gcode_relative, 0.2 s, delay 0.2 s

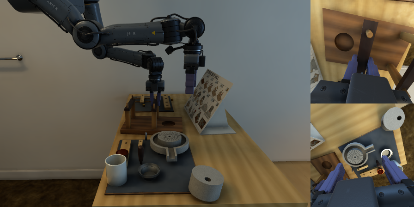R 631 -119 314, 0 0 -100, 0 -100 0, 94. L 423 171 139, 0 -1 -100, -99 -15 0, 25. Base. Camera 700 -951 528, -23 92 -32, 97 24 -1

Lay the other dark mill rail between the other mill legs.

T2 G91 G1 X0.0 Y-0.1 Z0.6 A0.3 B0.1 C0.1 S37.1
